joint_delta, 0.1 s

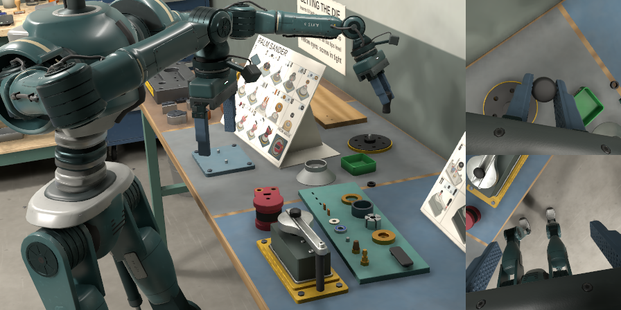R joints 106 41 -87 113 -74 97 -107, 393 -140 328, 0 0 -100, 0 -100 0, 110. L joints 71 67 -74 51 -80 59 -32, 556 601 168, 46 -7 -88, -16 -99 -1, 26. Torso joints 511. Base. Camera 932 -1307 832, -37 84 -39, 92 38 -6

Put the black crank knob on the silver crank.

R500500500501500500501500 L500501500501501500499475 B510487500
